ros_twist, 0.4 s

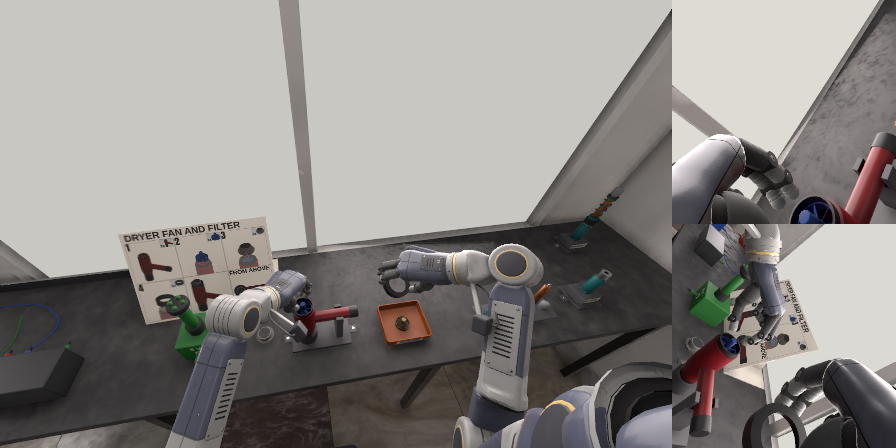R 427 -202 302, 33 16 -93, 38 88 28, 52, tips 16 15 124, 24 82 126, 6 81 125, -10 43 56, -22 42 51. L 466 30 217, 18 -11 -98, -81 55 -21, 21, tips 15 -29 124, 24 -65 126, 7 -65 125, -10 -41 59, -22 -41 54. Base. Camera 114 -13 813, 71 -10 -69, -14 -99 0

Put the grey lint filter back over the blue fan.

right_twist: {linear: {x: 0.000, y: 0.000, z: 0.000}, angular: {x: 0.00, y: 0.00, z: 0.00}}
right_gripper: {position: 0.037}
right_thumb: {thumb_x: 0.000, thumb_y: 0.000, thumb_z: 0.000}
right_index: {index_x: 0.000, index_y: 0.000, index_z: 0.000}
right_middle: {middle_x: 0.000, middle_y: 0.000, middle_z: 0.000}
right_ring: {ring_x: 0.000, ring_y: 0.000, ring_z: 0.000}
right_little: {little_x: 0.000, little_y: 0.000, little_z: 0.000}
left_twist: {linear: {x: 0.030, y: 0.193, z: 0.014}, angular: {x: 0.48, y: -0.05, z: -0.25}}
left_gripper: {position: 0.050}
left_thumb: {thumb_x: 0.000, thumb_y: 0.018, thumb_z: 0.000}
left_index: {index_x: 0.000, index_y: -0.018, index_z: 0.000}
left_middle: {middle_x: 0.000, middle_y: -0.021, middle_z: 0.000}
left_ring: {ring_x: 0.000, ring_y: 0.000, ring_z: 0.006}
left_little: {little_x: 0.002, little_y: 0.004, little_z: 0.008}
cmd_vel: {linear: {x: 0.000, y: 0.000}, angular: {z: 0.000}}
